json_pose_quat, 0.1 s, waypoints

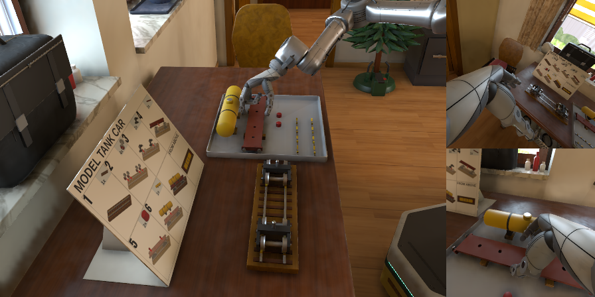R 745 -336 57, 20 46 -87, 92 -39 0, 39, tips 12 12 134, 16 89 135, 7 47 80, -11 43 71. L 532 350 291, 31 -76 -57, -88 -45 12, 104, tips 9 10 133, 25 -112 135, 6 -113 135, -11 -113 131. Base. Camera 1066 740 707, -15 -80 -58, -97 22 -5
{"right": {"position": [0.745, -0.336, 0.057], "rotation": [0.143, -0.806, -0.531, -0.217], "gripper": 0.039, "thumb": [0.012, 0.012, 0.134], "index": [0.016, 0.089, 0.135], "middle": [0.007, 0.047, 0.080], "ring": [-0.011, 0.043, 0.071]}, "left": {"position": [0.532, 0.350, 0.291], "rotation": [0.286, 0.771, -0.436, 0.365], "gripper": 0.104, "thumb": [0.009, 0.010, 0.133], "index": [0.025, -0.112, 0.135], "middle": [0.006, -0.113, 0.135], "ring": [-0.011, -0.113, 0.131]}, "base": [0.000, 0.000, 0.000]}

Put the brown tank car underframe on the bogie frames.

{"right": {"position": [0.746, -0.334, 0.046], "rotation": [0.147, -0.804, -0.533, -0.220], "thumb": [0.013, 0.012, 0.134], "index": [0.017, 0.089, 0.135], "middle": [0.007, 0.047, 0.081]}, "base": [0.000, 0.001, 0.000]}
